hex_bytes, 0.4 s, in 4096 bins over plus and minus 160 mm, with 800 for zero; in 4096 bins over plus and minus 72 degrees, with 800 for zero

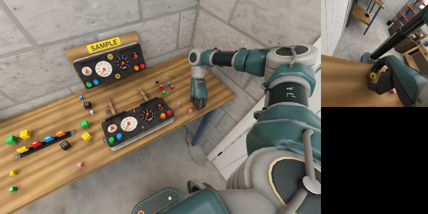R 190 579 426, 0 100 0, 7 0 -100, 36, tips 15 22 124, 24 72 125, 7 72 125, -10 41 66, -21 40 59. Base. Camera 598, 0 82 57, 100 0 0

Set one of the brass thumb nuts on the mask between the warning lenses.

80980A81C800800800A887FF8288008017D98008007DF800800800800800800800800800800
